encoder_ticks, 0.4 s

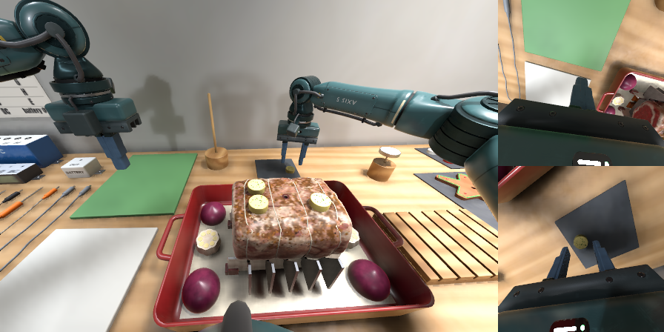R joints 106 27 -100 69 -75 92 -124, 564 -169 53, 1 1 -100, 26 97 1, 44. L joints 124 51 -98 102 -65 104 -126, 417 241 153, -1 1 -100, 3 -100 -1, 0. Torso joints 253. Base. Head -3 34. Camera 117 -5 339, 82 -5 -56, -5 -100 0
3254,2358,907,2837,1190,3091,636,44,3457,2627,931,3205,1306,3233,615,0,253,0,0,2048,2012,2439

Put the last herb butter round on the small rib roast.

3222,2365,899,2856,1171,3056,646,44,3457,2627,931,3206,1306,3233,616,0,253,0,0,2048,2013,2439
